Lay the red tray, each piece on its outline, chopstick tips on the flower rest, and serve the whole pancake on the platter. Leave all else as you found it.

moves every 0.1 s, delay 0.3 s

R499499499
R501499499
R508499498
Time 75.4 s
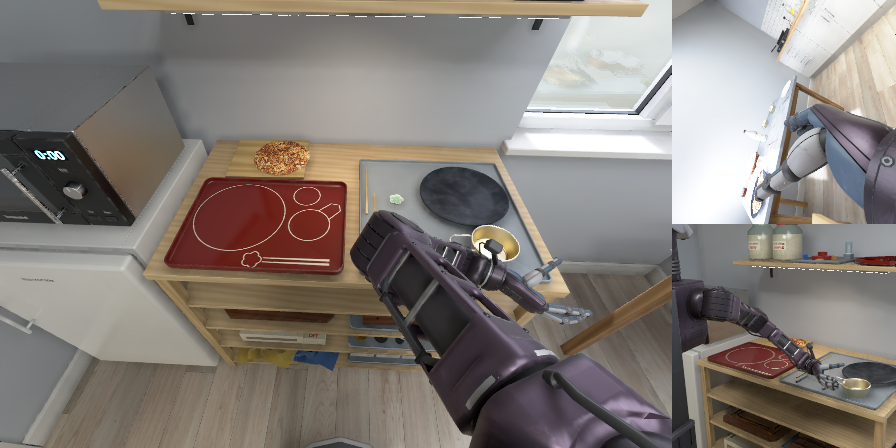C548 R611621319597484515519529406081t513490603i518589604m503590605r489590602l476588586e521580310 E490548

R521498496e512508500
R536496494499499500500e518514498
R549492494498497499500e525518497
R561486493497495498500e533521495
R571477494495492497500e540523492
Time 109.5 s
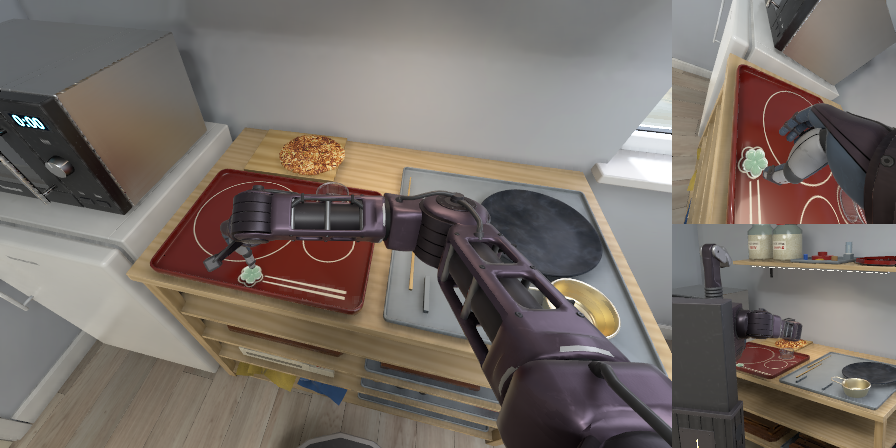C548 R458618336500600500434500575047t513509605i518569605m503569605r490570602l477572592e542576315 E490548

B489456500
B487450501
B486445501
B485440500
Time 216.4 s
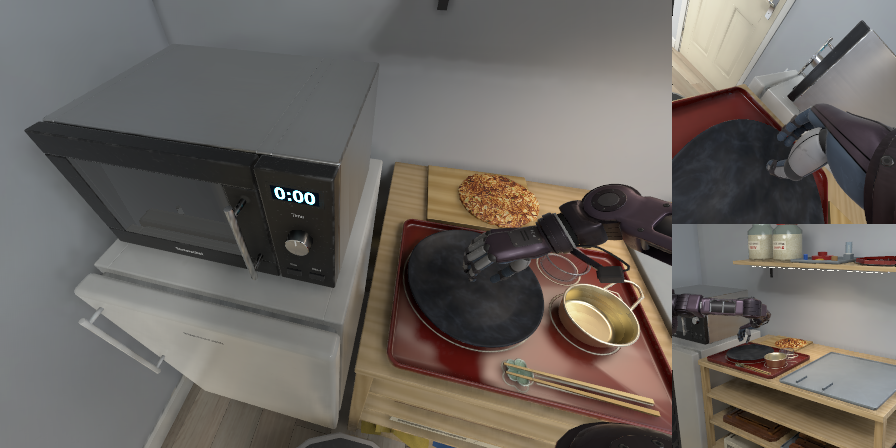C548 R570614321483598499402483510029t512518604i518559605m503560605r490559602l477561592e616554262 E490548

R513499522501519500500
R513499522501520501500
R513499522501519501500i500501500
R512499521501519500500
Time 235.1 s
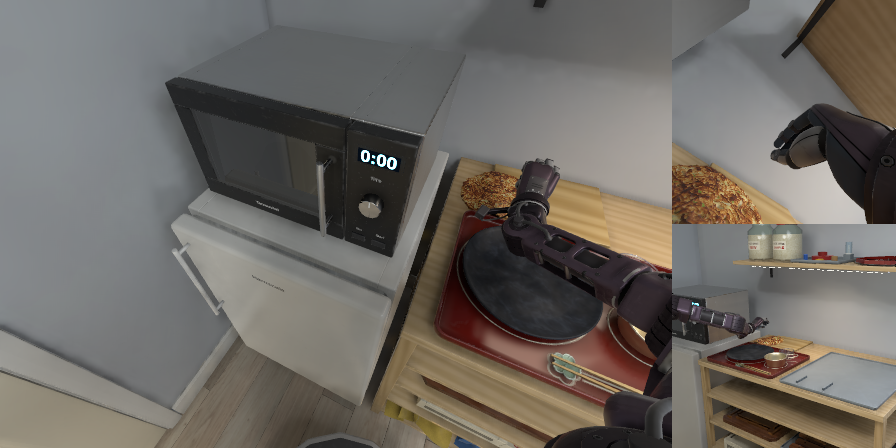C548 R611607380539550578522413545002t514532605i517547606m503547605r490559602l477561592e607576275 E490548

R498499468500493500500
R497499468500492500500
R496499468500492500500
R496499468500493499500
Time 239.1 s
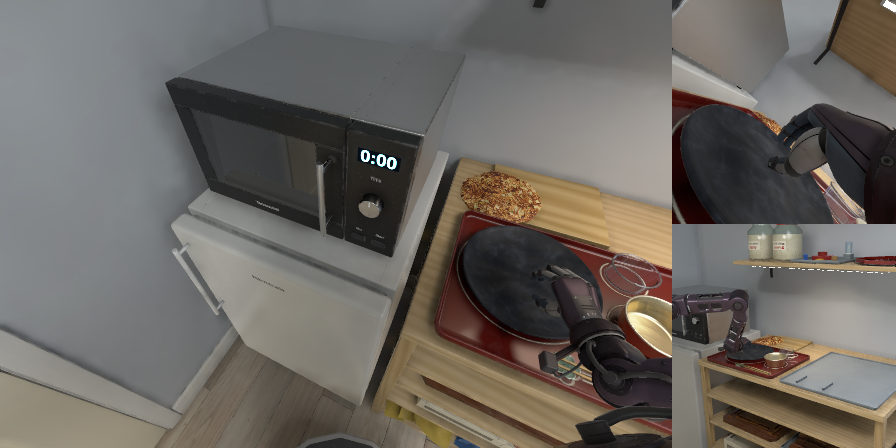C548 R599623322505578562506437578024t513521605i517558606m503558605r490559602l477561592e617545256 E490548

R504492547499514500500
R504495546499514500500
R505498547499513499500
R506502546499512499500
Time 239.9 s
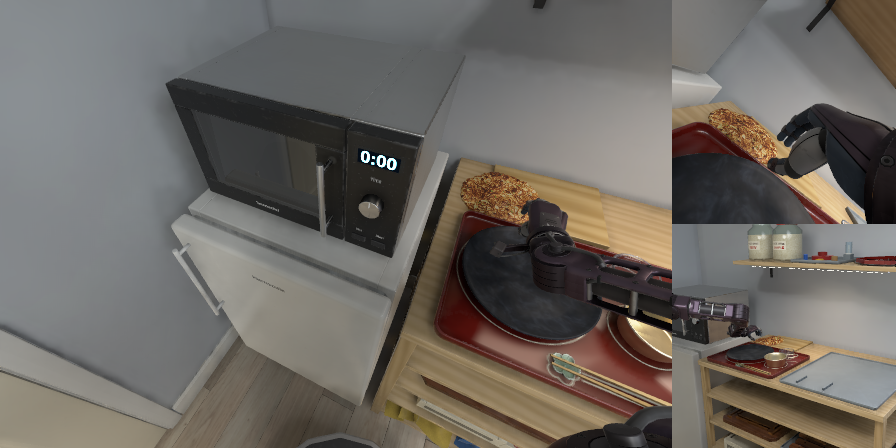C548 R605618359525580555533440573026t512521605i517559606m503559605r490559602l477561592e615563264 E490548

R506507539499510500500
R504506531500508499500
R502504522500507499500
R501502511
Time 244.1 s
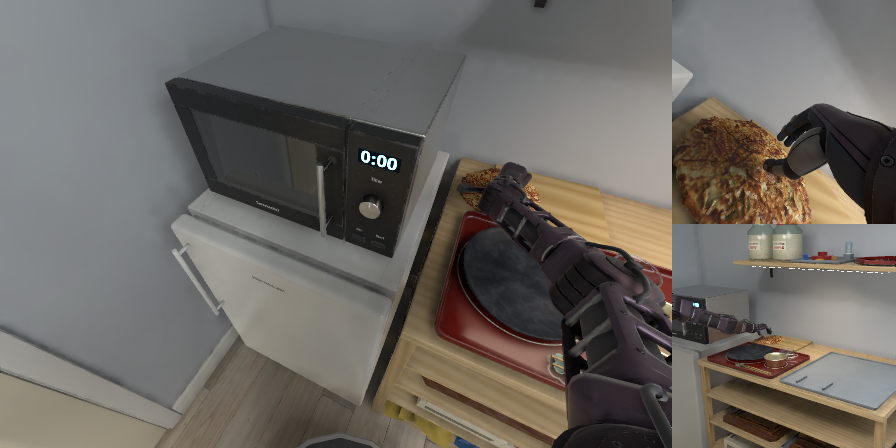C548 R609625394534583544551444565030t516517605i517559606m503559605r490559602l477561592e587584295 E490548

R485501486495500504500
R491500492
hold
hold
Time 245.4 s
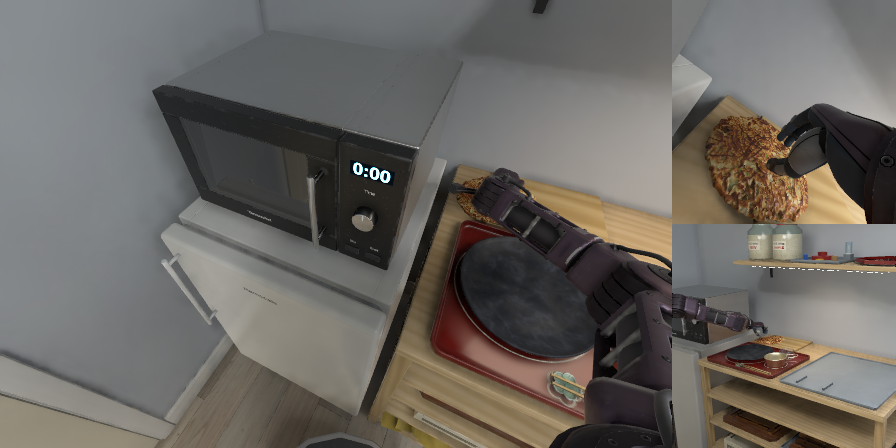C548 R600624386527590534555456571027t513520605i517559606m503559605r490559602l477561592e594581290 E490548

hold
hold
hold
hold
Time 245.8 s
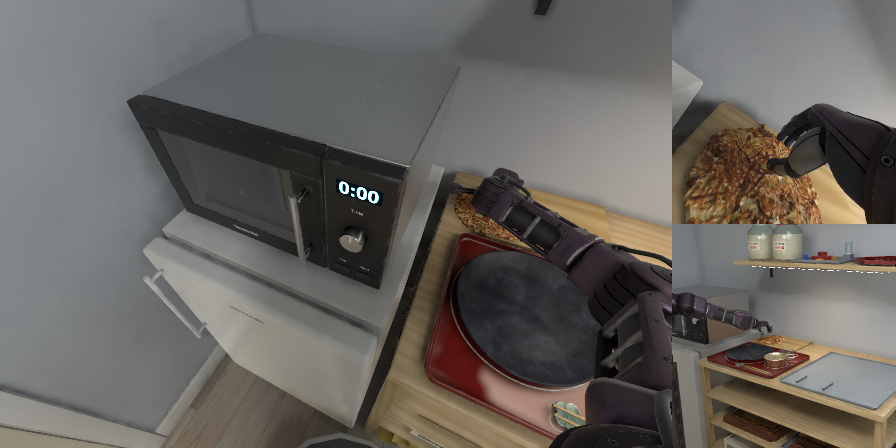C548 R599624385527590534555456571027t513520605i517559606m503559605r490559602l477561592e594581289 E490548

hold
hold
hold
hold
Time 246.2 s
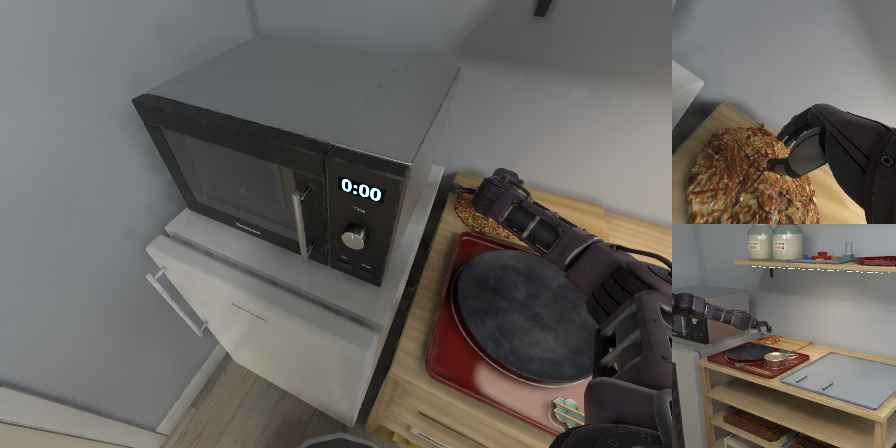C548 R600624386527590534555456571027t513520605i517559606m503559605r490559602l477561592e594581289 E490548

R501500499
R507500498501498499500
R515502496502497499500
R519506496502496499500
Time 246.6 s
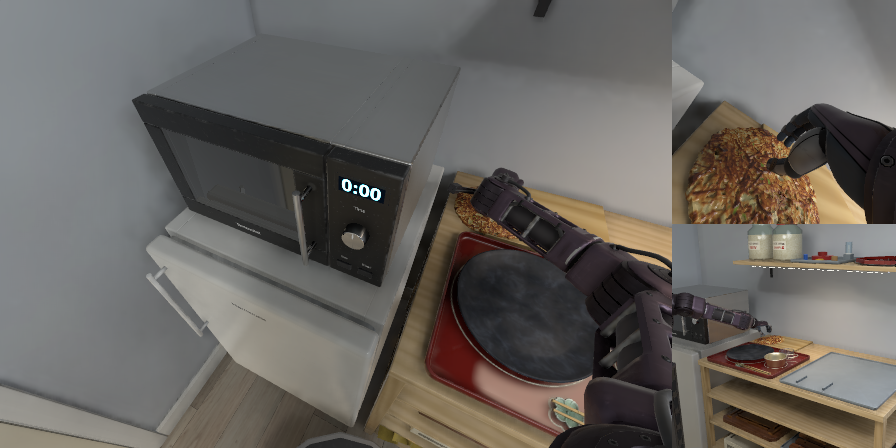C548 R600624386527590534555456571027t513520605i517559606m503559605r490559602l477561592e594581290 E490548

R519510496502496498500
R512513497502497498500
R507513497502498499500
R511508496501500499500
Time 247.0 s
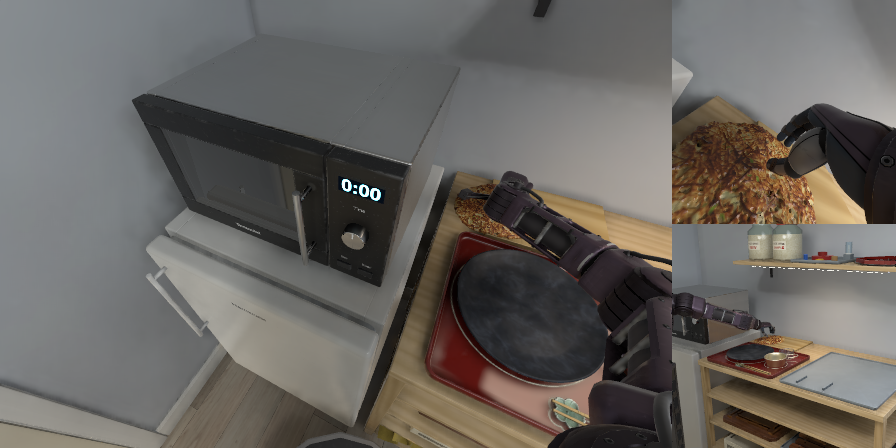C548 R606626385527589538552454572027t513520605i517559606m503559605r490559602l477561592e597581287 E490548

R518503494501502500500
R524501493500504500500t498498500
R525501493500504500500
R526501493500504499500t495497499
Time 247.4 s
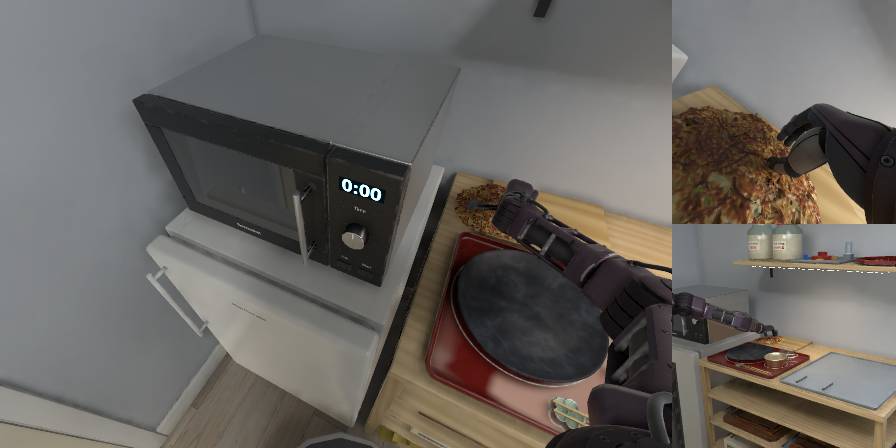C548 R611630384528587540550451572025t515521605i517559606m503559605r490559602l477561592e598582286 E490548

R526501493500504499500
R526501493500504499500t494497500
R526501492500504500500t494496500
R525500492500504500500
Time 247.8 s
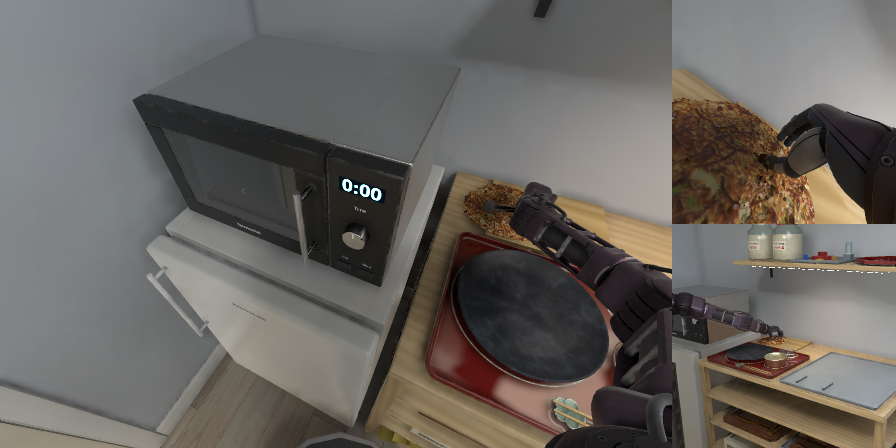C548 R622630381530587539554451569025t515522604i517559606m503559605r490559602l477561592e599581284 E490548

R526500492500504500500
R525501493500504499500t495496501
R525501493500504499500t496497501
R524501493499503499500
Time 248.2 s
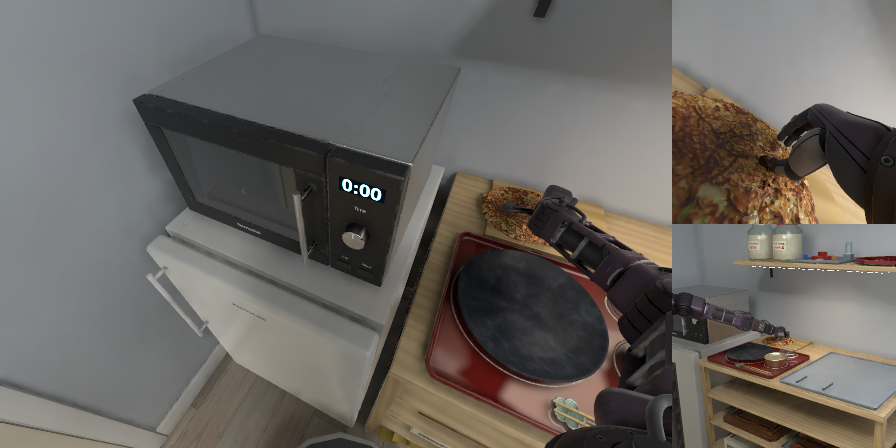C548 R631630379531587537557451566026t513520604i517559606m503559605r490559602l477561592e600581283 E490548

R521499493499503500500
R510490495500501500500e507490497
R497481497501498500500
R479481502501494500500
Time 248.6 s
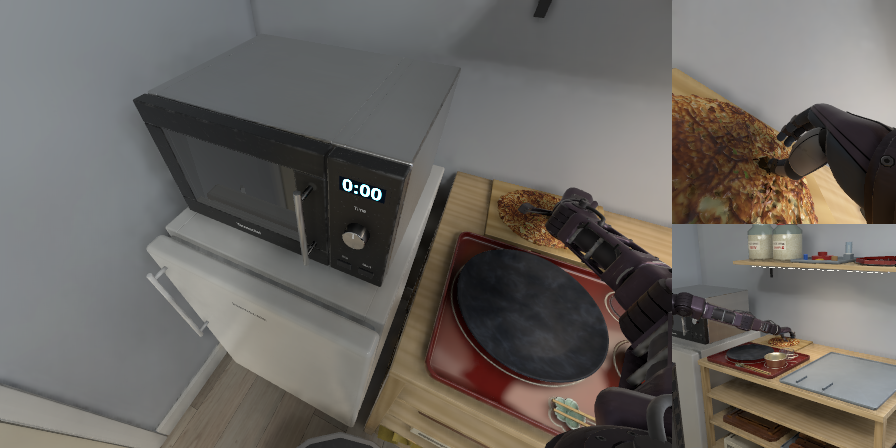C548 R641630376533588535560452564026t512520604i517559606m503559605r490559602l477561592e601580283 E490548

R464487509501489501500t502501500
R456494514501486502500t504502500
R453499517502485503500
R453501517502484503500
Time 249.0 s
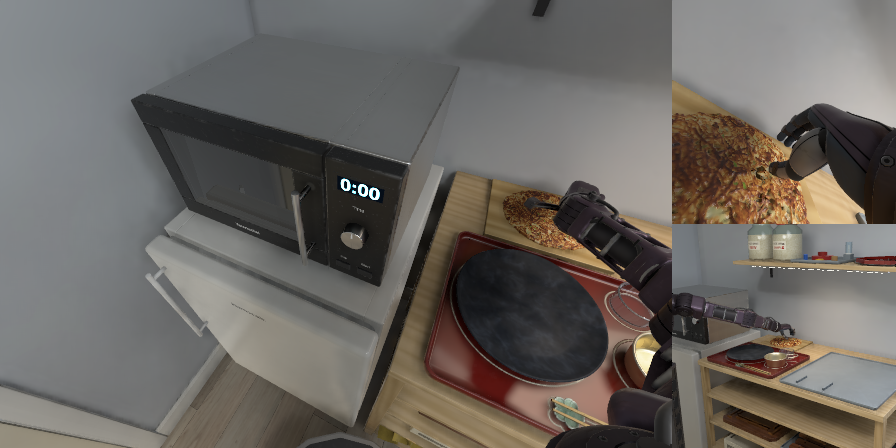C548 R637624376531587538557451566029t509518605i517559606m503559605r490559602l477561592e604576280 E490548

R456500516502485503500
R464499512501488502500
R473499509501491501500
R486499505501495501500
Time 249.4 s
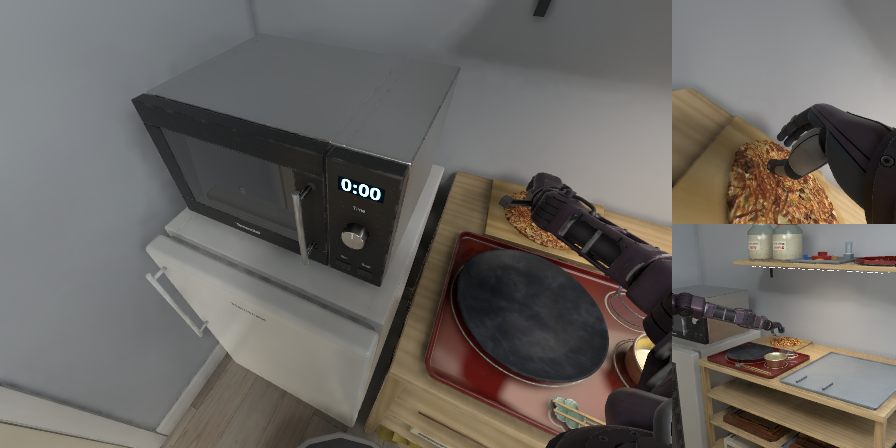C548 R618624383519587545543452576027t512519605i517559606m503559605r490559602l477561592e603576281 E490548

R495499501
hold
hold
hold
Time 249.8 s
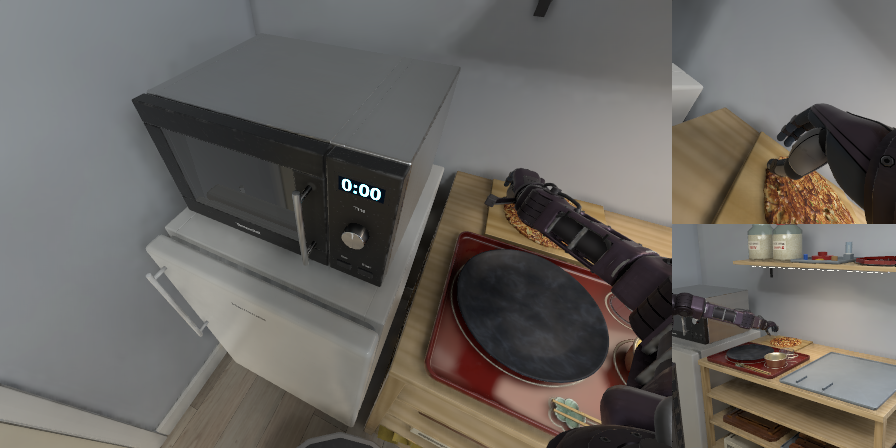C548 R609624387512587548536452580027t513519605i517559606m503559605r490559602l477561592e602578283 E490548

R496508501500498501500
R493516503501497502500
R494520502501497502500
R496518501501497501500
R491511503501497501500
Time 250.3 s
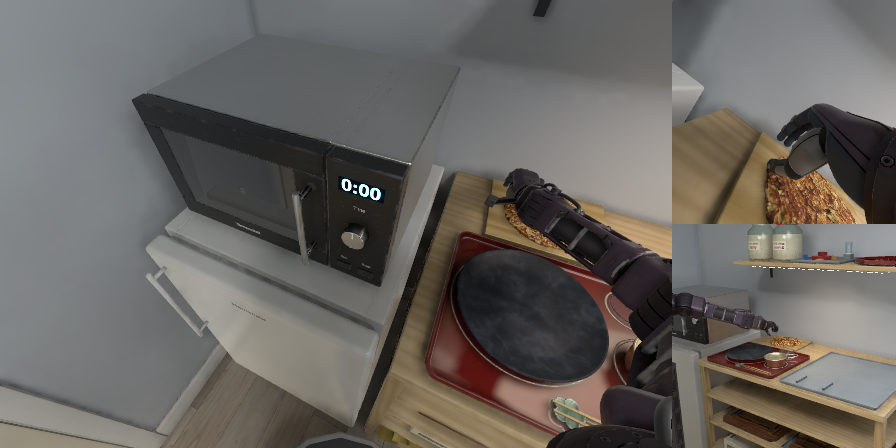C548 R609625387511587548535452580027t513519605i517559606m503559605r490559602l477561592e601578283 E490548

R483505507501498502500
R477504511501498502500e490503511
R475503512501498502500t501494501e489502511
R474501512501497502500e488504511
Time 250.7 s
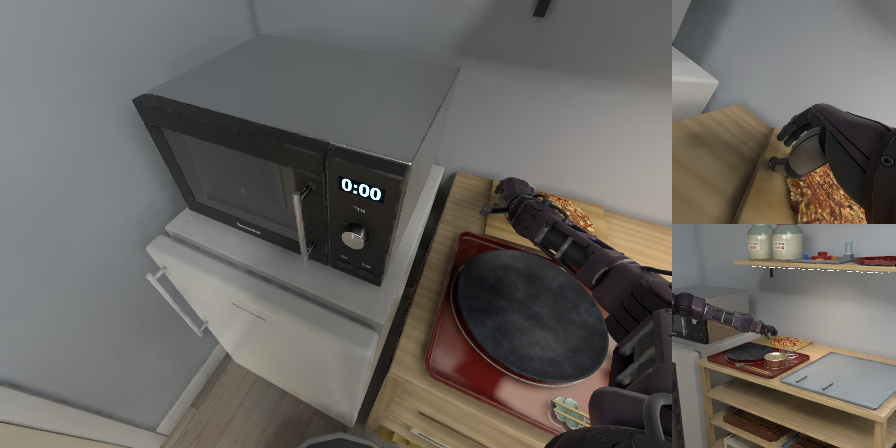C548 R606631389506587550533451581023t512523604i517559606m503559605r490559602l477561592e598583285 E490548

R474498511501497503500t500499500
R476498510501498503500
R476499511501498502500
R476499511501498502500
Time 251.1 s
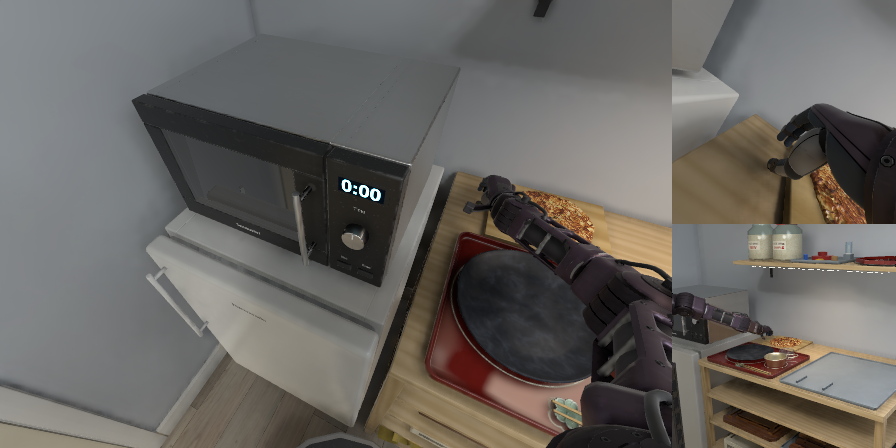C548 R596633393502586551532451581027t513519605i517559606m503559605r490559602l477561592e593584288 E490548

R476499510501498502500
R478499509501498502500
R481499508501498502500
R489499504
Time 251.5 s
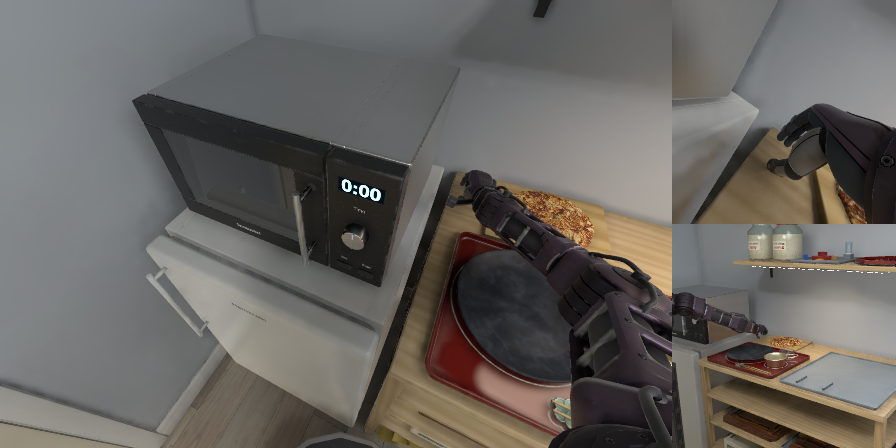C548 R585633398497585552531452582027t513519604i517559606m503559605r490559602l477561592e587587293 E490548

hold
hold
hold
hold
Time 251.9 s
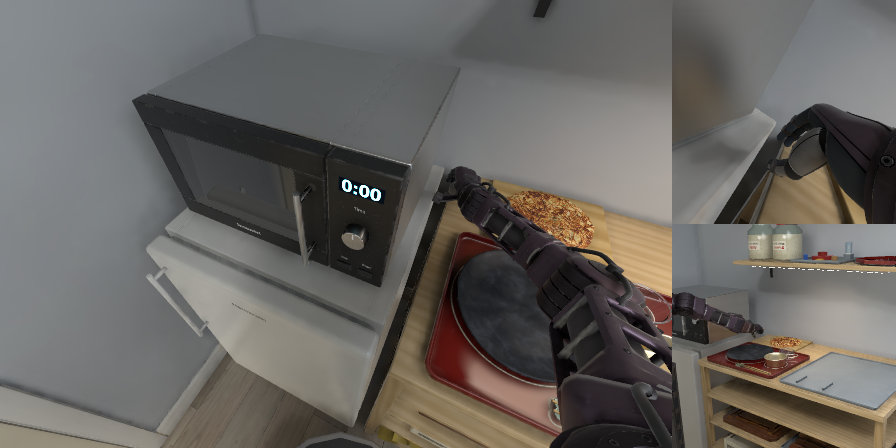C548 R579633401494585552530452582027t513519604i517559606m503559605r490559602l477561592e584587295 E490548

R501488496499502498500
R505478491499504497500
R516476483498505496500
R528483476497507497500
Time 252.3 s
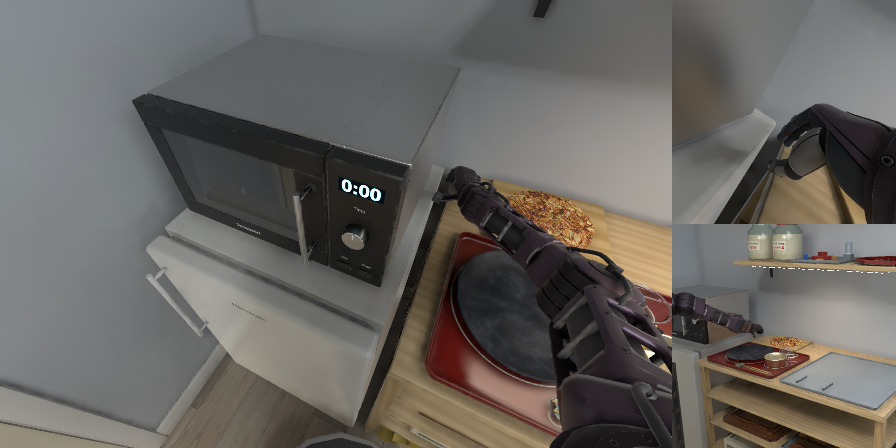C548 R579632401494585552530452582027t513519604i517559606m503559605r490559602l477561592e584587295 E490548

R538490472496508498500
R543496470496508499500e528483478
R546498469496508499500
R546498470496508499500
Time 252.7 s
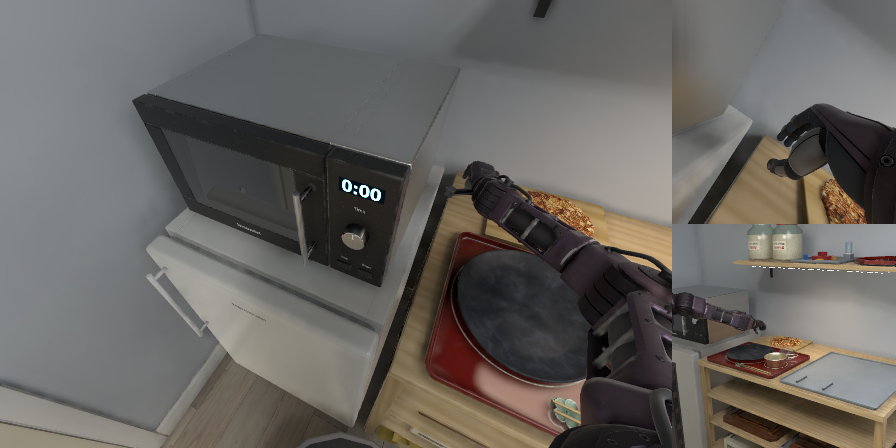C548 R588624394502587550535453581027t513520604i517559606m503559605r490559602l477561592e593582290 E490548

R545498470496508499500
R545498470496508499500
R545498470496508499500
R546498470496508498500
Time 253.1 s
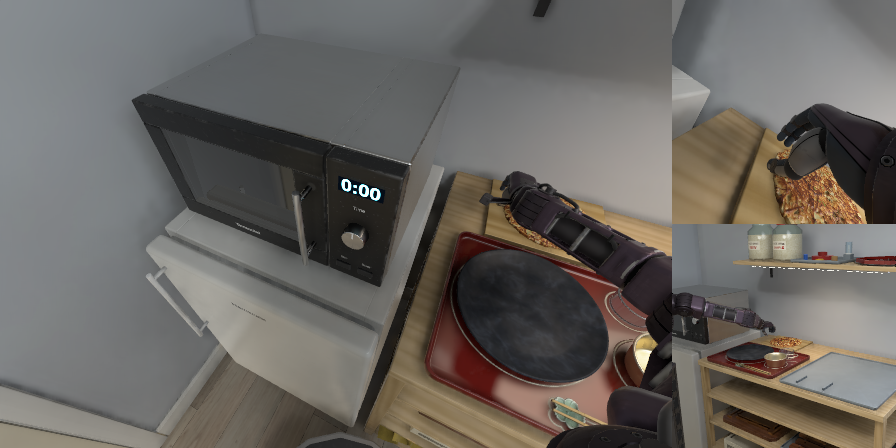C548 R610623380510590543545457578027t513520604i517559606m503559605r490559602l477561592e606574279 E490548

R545498470496508498500
R546498470496509499500
R546499470496509499500
R545499470495508499500
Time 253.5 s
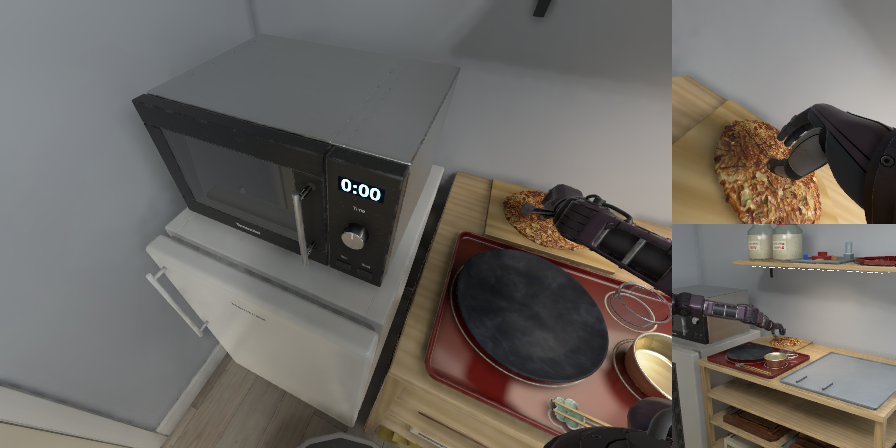C548 R627623369515591538552460576027t513520604i517559606m503559605r490559602l477561592e610569272 E490548

R542498472496508499500
R538498474496507499500
R530498479497506499500
R521499485498504499500
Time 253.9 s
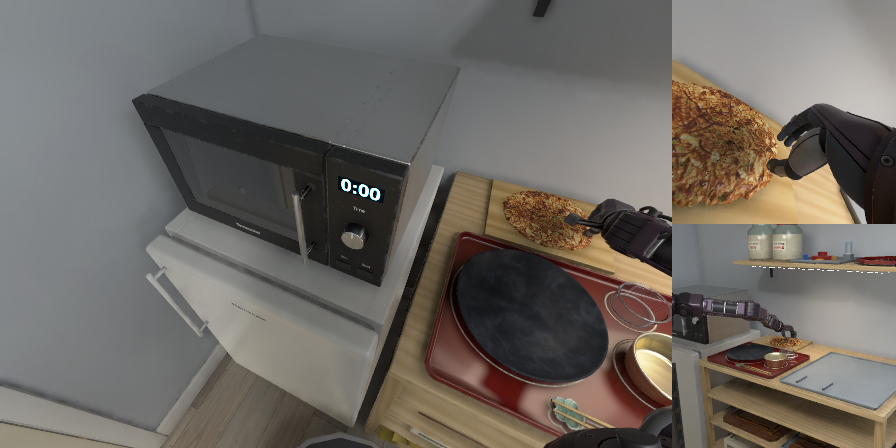C548 R646623356520593530560464571027t513520604i517559606m503559605r490559602l477561592e614562266 E490548

R511499492499502499500
hold
hold
hold
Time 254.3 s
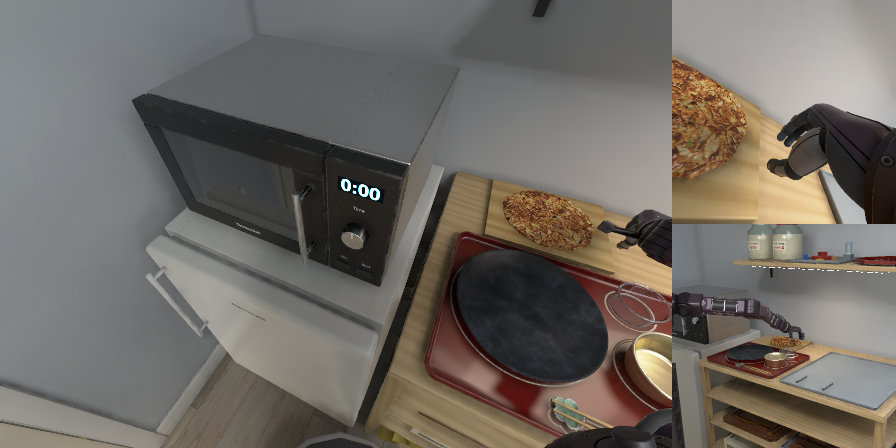C548 R658622349523594525565466568027t513520604i517559606m503559605r490559602l477561592e615559264 E490548

hold
hold
R498500500
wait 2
R499499500
hold
